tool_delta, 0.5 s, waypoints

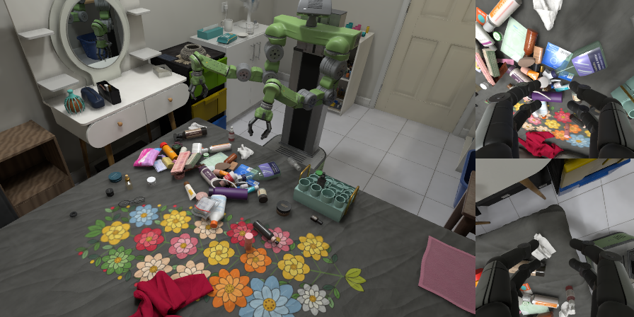R -233 968 1904, 0 100 0, 84 0 55, 47, tips 19 -32 146, 18 31 146, -18 32 147, -18 -32 146. L 132 903 1360, -23 96 -18, 96 20 -20, 44, tips 18 30 146, 18 -30 147, -18 -30 147, -18 30 147. Base. Camera 1163, 2 62 79, 100 -3 0

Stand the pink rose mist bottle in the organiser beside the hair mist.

R500500500t500500500i500500500m500500500r500500500 L651418547491515485501i500500500m500500500r500500500
